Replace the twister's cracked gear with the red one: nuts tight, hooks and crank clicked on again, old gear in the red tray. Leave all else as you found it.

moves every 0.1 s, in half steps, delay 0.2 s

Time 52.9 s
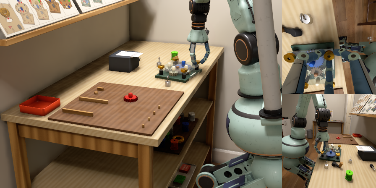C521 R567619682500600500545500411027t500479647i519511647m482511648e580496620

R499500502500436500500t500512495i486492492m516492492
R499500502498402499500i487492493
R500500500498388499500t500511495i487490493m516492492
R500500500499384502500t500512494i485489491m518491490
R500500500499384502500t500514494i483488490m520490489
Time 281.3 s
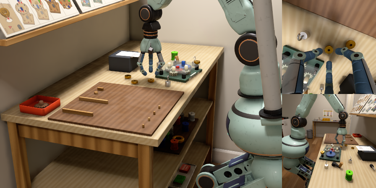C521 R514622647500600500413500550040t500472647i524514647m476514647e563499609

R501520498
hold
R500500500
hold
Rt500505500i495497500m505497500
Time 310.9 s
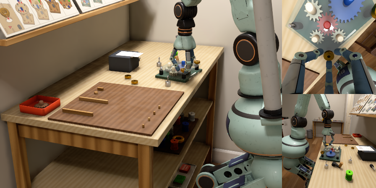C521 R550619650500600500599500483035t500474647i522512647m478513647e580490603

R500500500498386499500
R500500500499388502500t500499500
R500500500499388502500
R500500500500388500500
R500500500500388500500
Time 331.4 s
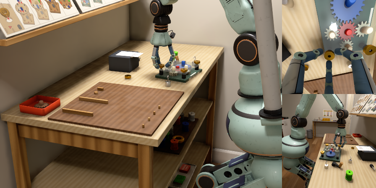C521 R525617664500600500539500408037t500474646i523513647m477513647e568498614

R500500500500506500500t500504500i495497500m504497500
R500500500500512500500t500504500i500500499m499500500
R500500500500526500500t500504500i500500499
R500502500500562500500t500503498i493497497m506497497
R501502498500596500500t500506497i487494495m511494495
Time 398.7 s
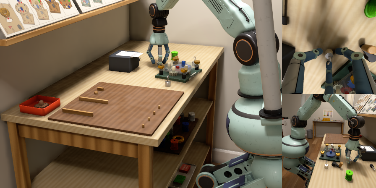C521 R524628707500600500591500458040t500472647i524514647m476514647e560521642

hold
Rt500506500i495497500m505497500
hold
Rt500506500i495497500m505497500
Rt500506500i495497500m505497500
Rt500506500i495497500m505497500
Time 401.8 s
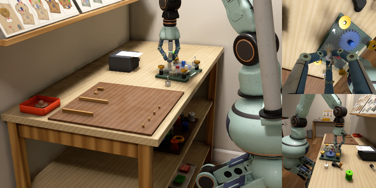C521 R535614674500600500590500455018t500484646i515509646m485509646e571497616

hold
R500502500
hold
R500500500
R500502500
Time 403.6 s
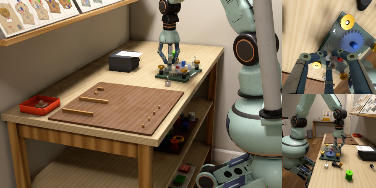C521 R535617674500600500590500455018t500485646i515509646m485509646e570499618

R500492500
hold
R500496500
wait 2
R500502500t500508497i489494495m511494495
R500506500t500499500i499500500m501500500
R500506500t500498500i502501500m498501500
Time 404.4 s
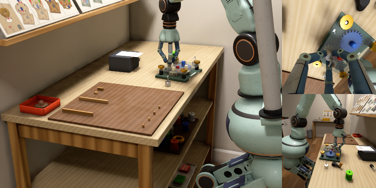C521 R535616674500600500590500455018t500484646i515509646m485509646e571498618

R500502500t500496500i503502500m497502500
R500484500t500492499i506504499m493504499
R500464500t500492500i506504500
R500452496t500495500i504502500m496502500
R499452486500498500500
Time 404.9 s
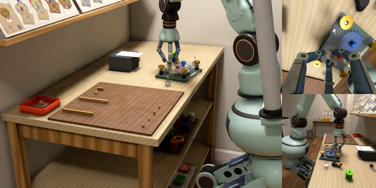C521 R535614674500600500590500455030t500477646i520512646m480512646e571498617

R498470458500494500500
R496490427501492498500
R493510403501490498500
R492524393498490499500
R491532391497488501500
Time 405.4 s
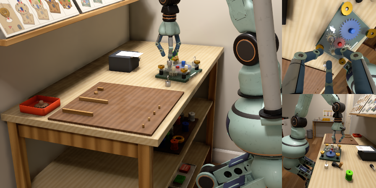C521 R534607662500600501591500460036t500474646i523513647m477513646e576493608

R493534396497488501500
R496528418498492499500
R496518448
R498512474499498502500
hold
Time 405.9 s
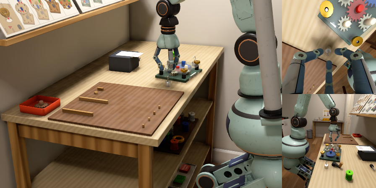C521 R532614636501600501595500468036t500474646i523513647m477513646e579490599

R500500500
hold
R500504500
R500520500
R501538498
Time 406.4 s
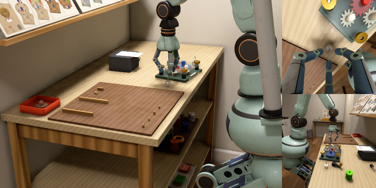C521 R531616634500600501595500469036t500474646i523513647m477513646e579490598

R499544497
R500540500
R500534500
R500530500
R500518500
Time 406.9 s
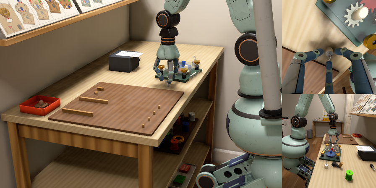C521 R531625634500600500595500469036t500474646i523513647m477513646e573493602

hold
hold
Rt500505500i496498500m504498500
hold
Ri496498500m504498500
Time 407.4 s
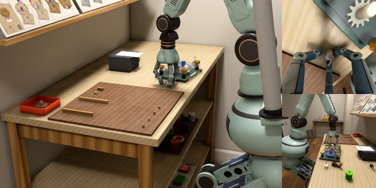C521 R531628634500600500595500469036t500474646i523513647m477513646e570494604

Rt500505500i496498500m504497500
Ri496498500m504497500
Rt500504500i496497500m504497500
Ri496497500m505498500
Rt500503499i495497498m505498498
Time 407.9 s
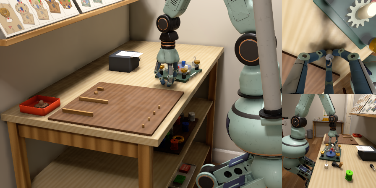C521 R531628634500600500595500469022t500482647i517510647m483509647e570494604

Rt500509495i488493493m512493493
Rt500515492i481489488m519489488
R500496500t500516492i480489488m519489488
R502478501498502499500
R502458508498506499500
R508442532500516500500
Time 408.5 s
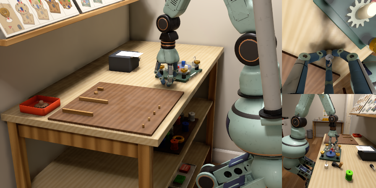C521 R531628634500600500595500469018t500484646i515509646m485508646e570494604

R515434560500524500500
R523450583500530500500
R526468598501530498500
R523484583501522498500
R517494557501514498500
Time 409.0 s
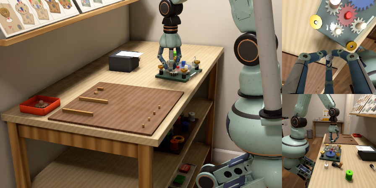C521 R535614646499600500588500452018t500484646i515509646m485508646e578491601

R510500528
hold
hold
R500500500
R499502502
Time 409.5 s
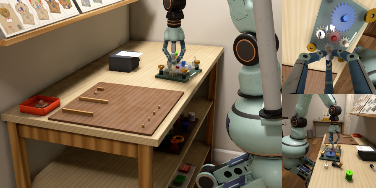C521 R539612660500600500582500442018t500484646i515509646m485508646e577492606

R499510502500502500500
R497520501
R498522499
R500516500
R500508500
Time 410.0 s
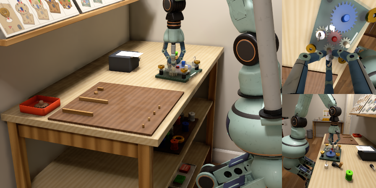C521 R539614660500600500581500442018t500484646i515509646m485508646e576493608

hold
hold
hold
R500508500
R500516500
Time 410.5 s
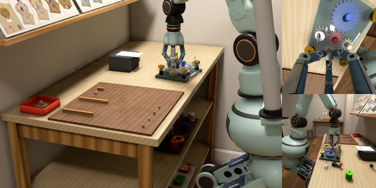C521 R539616660500600500581500442018t500484646i515509646m485508646e575494609

R500518500
R500520500
R500520500
R500520500
hold
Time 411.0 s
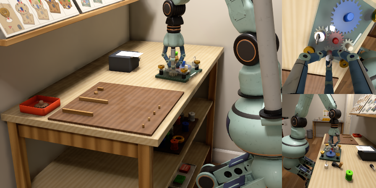C521 R539618660500600500581500442017t500485645i515509645m485508645e574494610

R500520500
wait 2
R500510500
R501498498
R500494500
R500492500
R500490500
R500492500
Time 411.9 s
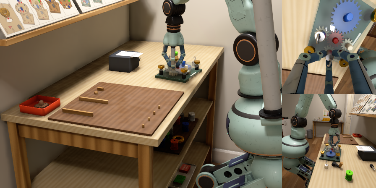C521 R539617660500600500581500442018t500484646i515509646m485509646e574494609

hold
R500496500
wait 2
R500502500t500507497i490494495m510494495
R500506500t500500499i499500500m501500500
R500506500t500498500i502501500m498501500
R500502500t500496500i503502500m496502500
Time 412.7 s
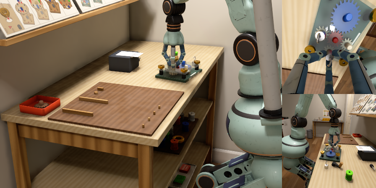C521 R539616660500600500581500442019t500484646i516509646m485509646e575493609

R500482500t500493500i506503499m494503499
R500462500t500493500i506503500m494503500
R504448505i504502500m497502500
R509446516t500498501m499501501
R525460546
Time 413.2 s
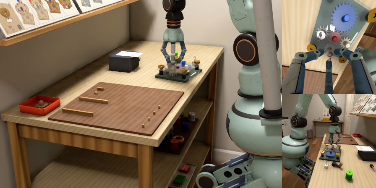C521 R539611660500600500581500442034t500475646i522512646m478512646e576492607

R542480573500502500500
R553500595
R557516601500502500500
R559526605
R560532600501504498500
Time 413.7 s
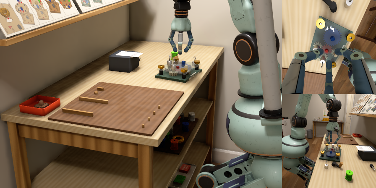C521 R549605678500600500581500441036t500474647i523513646m478513647e579493610

R558534599
R555536596503502499500
R543532576
R528522549
R515510526
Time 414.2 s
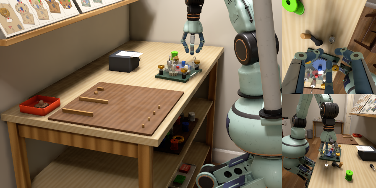C521 R565613704500600499579500439036t500474647i523513646m478513647e579502632

hold
hold
hold
R498522499
R496542498
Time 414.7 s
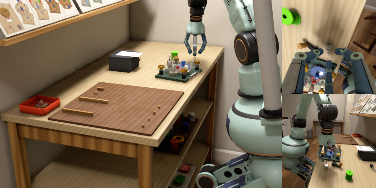C521 R568615709500600500579500439036t500474647i523513646m478513647e580505637

R498546499
R500540500
R500536500
R498530499
R498518499
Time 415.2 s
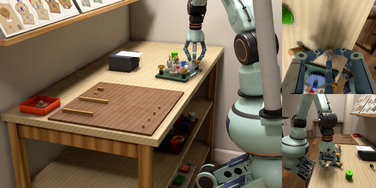C521 R568625709500600500579500439036t500474647i523513646m478513647e579509641

R500504500
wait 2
R500500500t500506500i496498500m505497500
hold
Rt500506500m505497500
Rt500506500i496498500m505497500
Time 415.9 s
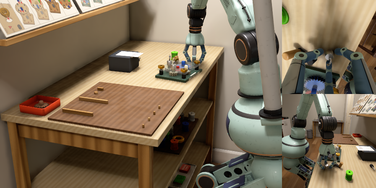C521 R567628709500600500579500439034t500476647i522513646m479512647e578510643

Rt500506500i496498500m505497500
Rt500506500m505497500
Rt500504498i497498499m505497498
Rt500509495i489493494m512493493
Rt500515491i482489489m519489487
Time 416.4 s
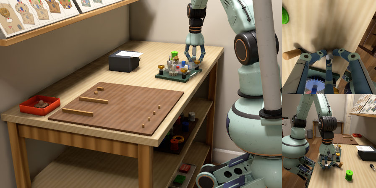C521 R567628709500600500579500439021t500484648i518510647m485509648e578510643

Rt500516491i480488488m520488487
R500498500
R499484497
R498468492500498500500
R490456467500492500500
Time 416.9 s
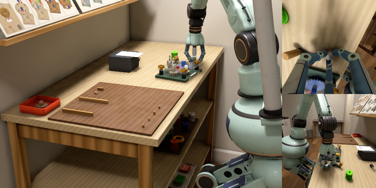C521 R567628709500600500579500439018t500485646i517510646m486508646e578510643

R481450442500486500500
R475454420498482499500
R471460407498478499500
R469468397500476500500
R470474395497476501500
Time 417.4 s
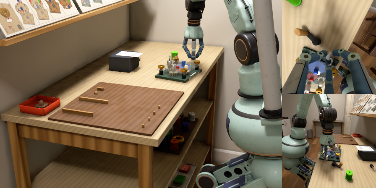C521 R564617697500600501585500447018t500485646i517510646m486508646e578501630

R470482400497478501500
R471490407498480499500
R479500430498486499500
R485508456
R493508480497498501500
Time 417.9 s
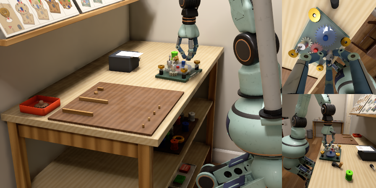C521 R555611670500600501594500466018t500485646i517510646m486508646e580492609

hold
hold
hold
R500510500
R502518501
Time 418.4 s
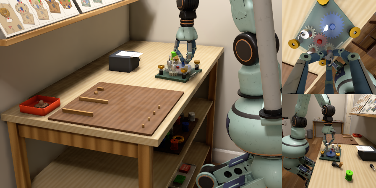C521 R553612664500600500595500469018t500485646i517510646m486508646e580491606

R502520501
R500516500
R500508500
hold
hold
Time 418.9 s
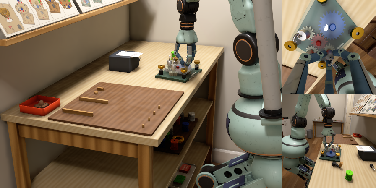C521 R553616664500600500595500469018t500485646i517510646m486508646e579492608

R500508500
R500516500
R500518500
R502520501
R502520501
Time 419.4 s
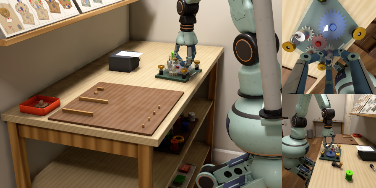C521 R553617664500600500595500469017t500485646i517510646m486508646e579492609

R502520501
hold
hold
R502508501
R502498501
R502494501500500500500
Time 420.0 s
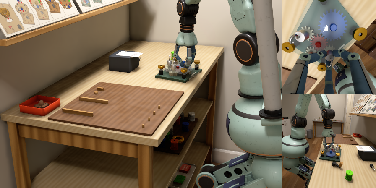C521 R553618664500600500595500469017t500485646i516509645m486507645e578492610

R502492501
R500490500
R500490500
hold
hold
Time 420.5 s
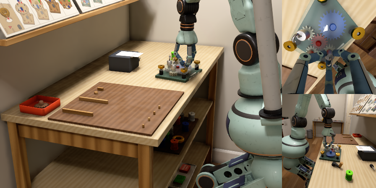C521 R553616664500600500595500469018t500485646i516510646m486508646e579492608

R502500501t500512494i486491492m515491491
R502506501t500504499i495497498m505497498
R500506500t500499500i501501500m499501500
R500502500t500497500i503502500m497502500
R500484500t500495500i504502500m496502500
R501462503500498500500t500491500i507503500m493504500
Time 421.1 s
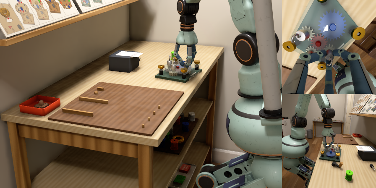C521 R553617664500600500595500469020t500483647i517510646m485508646e579492609

R499448506498486499500t500493500i504502500
R499444515496470498500i501501500
R498458533493440496500m499501500
R495478552488414493500
R494496562485402494500
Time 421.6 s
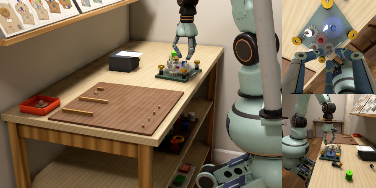C521 R553606665500600499598500480036t500474646i523513646m478512646e582490604

R494506565484400496500
R494510565482398499500
R495514563481400501500
R495518563479400505500
R495520561477400506500
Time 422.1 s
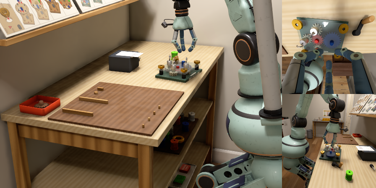C521 R552604681509599489576500565036t500474646i522513646m478513646e575497620

R495520561476400507500
R495522561475400509500
R496524562471400512500
R496524562470406513500
R497524555476426510500
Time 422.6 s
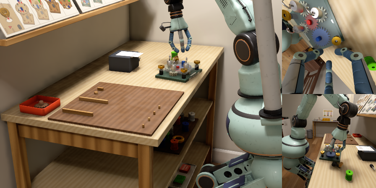C521 R551610698519596480489522597036t500474646i522513646m478513646e570511639

R497520544485450508500
R497512523493474505500
R498504508
R500500500
hold
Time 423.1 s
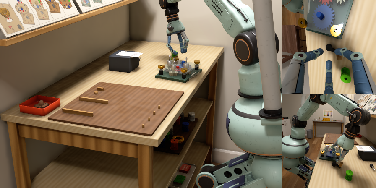C521 R551615711524594474436535568036t500474646i522513646m478513646e567526652

R501502498500500500500
R506520494500498500500
R511538488500496500500
R513544489
R512540491
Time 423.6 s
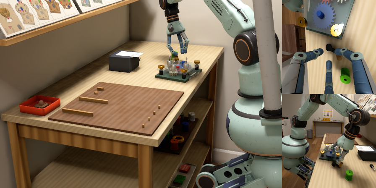C521 R551617711524594475435535568036t500474646i522513646m478513646e567526652

R509536491
R507528492
R505516496
hold
hold
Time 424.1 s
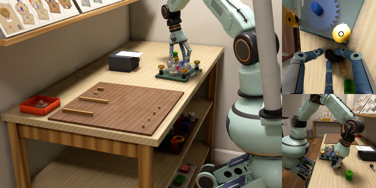C521 R554627708524594475434535567036t500474646i522513646m478513646e567527652

hold
Rt500504500i497498500m504498500
hold
Rt500504500i497498500m504498500
Rt500504500i497498500m504498500
Rt500504500i497498500m504498500
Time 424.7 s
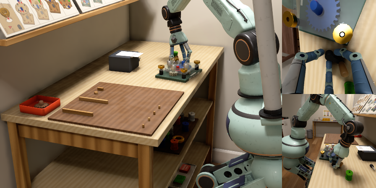C521 R554628708524594475434535567030t500477646i520512646m481511646e567527652

Rt500504500i497498500m504498500
Rt500504500i497498500m504497500
Rt500499500i499499500m500499500
Rt500505498i493496497m507496496
Rt500512494i486492492m515492491
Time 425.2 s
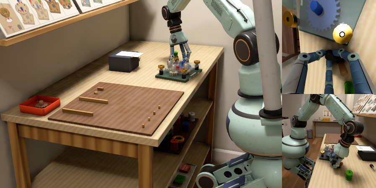C521 R554628708524594475434535567021t500482647i517510647m484509647e567527652

Rt500517491i481489488m520489487
Rt500515492m519489489
R497490501
R493474505503504499500t500514493
R489454499512522499500
